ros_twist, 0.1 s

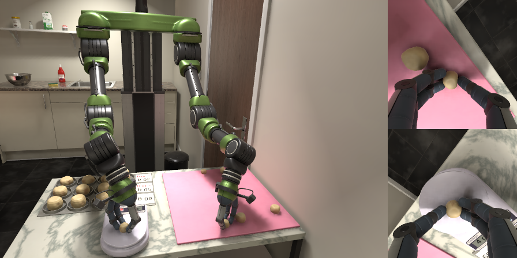R 753 -83 62, 0 0 -100, -70 -71 0, 20, tips 0 -18 145, 12 18 146, -12 19 147. L 749 232 26, 0 0 -100, 71 -71 0, 19, tips 0 17 146, 12 -19 147, -12 -19 147. Base. Camera 1361 -34 563, -92 22 -32, 22 97 4

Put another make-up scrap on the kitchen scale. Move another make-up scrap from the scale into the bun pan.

right_twist: {linear: {x: 0.000, y: 0.000, z: 0.000}, angular: {x: 0.00, y: 0.00, z: 0.00}}
right_gripper: {position: 0.018}
right_thumb: {thumb_x: 0.000, thumb_y: 0.000, thumb_z: 0.000}
right_index: {index_x: 0.000, index_y: 0.000, index_z: 0.000}
right_middle: {middle_x: 0.000, middle_y: 0.000, middle_z: 0.000}
left_twist: {linear: {x: 0.000, y: 0.000, z: 0.000}, angular: {x: 0.00, y: 0.00, z: 0.00}}
left_gripper: {position: 0.016}
left_thumb: {thumb_x: 0.000, thumb_y: 0.000, thumb_z: 0.000}
left_index: {index_x: 0.000, index_y: 0.000, index_z: 0.000}
left_middle: {middle_x: 0.000, middle_y: 0.000, middle_z: 0.000}
cmd_vel: {linear: {x: 0.000, y: 0.000}, angular: {z: 0.00}}
